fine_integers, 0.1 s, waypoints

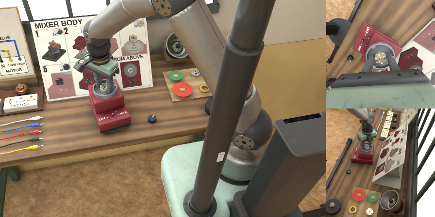R 419 344 131, 0 0 -100, 72 69 0, 40. Camera -381 353 884, 64 -18 -74, -24 -97 3
41889,34449,13106,12284,28905,37,4034

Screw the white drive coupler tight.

41843,34493,13150,-1139,31385,40,4034
